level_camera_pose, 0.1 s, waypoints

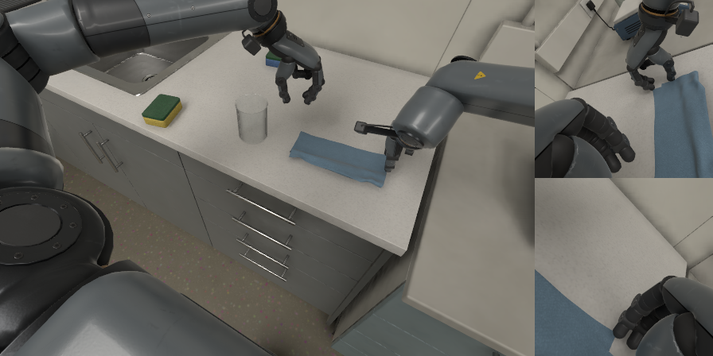R 281 470 425, 8 100 -3, 40 -1 91, 31, tips 17 23 124, 26 71 125, 6 71 125, -13 40 67. L 64 363 510, -1 100 1, -99 -1 -11, 28, tips 17 -24 123, 26 -69 125, 6 -69 124, -13 -40 66. Camera 489, 0 79 62, 100 0 0
R570618356508600497540499591031t500500500i500500500m500500500r500500500 L516591377499600501401499489028t500500500i500500500m500500500r500500500

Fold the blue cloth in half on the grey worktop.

R570619356508600497540499591032m500499500 Lr500499500
